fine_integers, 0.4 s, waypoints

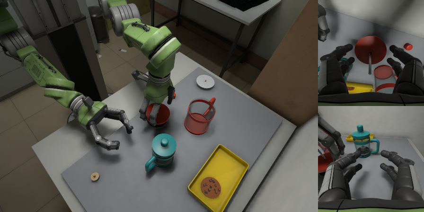R 579 -150 86, 95 20 -24, 20 -98 0, 45, tips 18 -31 147, 18 31 146, -18 31 146, -18 -32 146. L 582 2 83, 0 0 -100, -23 97 0, 86, tips 18 51 147, 18 -51 147, -18 -51 146, -18 51 147. Base. Camera 825 -265 600, -39 44 -81, 71 70 4
57919,-15000,8624,-23645,-2398,-18485,4544,1846,-3089,14670,1842,3055,14632,-1842,3147,14627,-1842,-3152,14636,58214,205,8281,3641,-31183,-12,8591,1810,5102,14655,1842,-5089,14672,-1842,-5099,14644,-1842,5131,14659,0,0,0

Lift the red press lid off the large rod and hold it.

57949,-15006,8619,-23646,-2395,-18480,4562,1846,-3088,14674,1842,3084,14638,-1842,3193,14620,-1842,-3162,14630,58300,89,8319,3178,-31239,12,8604,1805,5082,14657,1842,-5114,14597,-1842,-5050,14646,-1842,5137,14651,10,1,0
